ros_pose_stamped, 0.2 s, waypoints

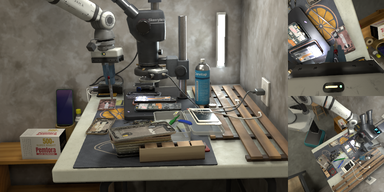R 67 728 104, 4 4 -100, -93 -36 -5, 10. Camera 1230 -196 450, -70 66 -27, 69 72 -4
pose: {position: {x: 0.0672, y: 0.7285, z: 0.1038}, orientation: {x: -0.825, y: 0.565, z: -0.004, w: 0.030}}
gripper: {position: 0.0097}

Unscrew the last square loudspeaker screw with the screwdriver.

pose: {position: {x: 0.0662, y: 0.7284, z: 0.0965}, orientation: {x: -0.875, y: 0.483, z: -0.007, w: 0.030}}
gripper: {position: 0.0006}
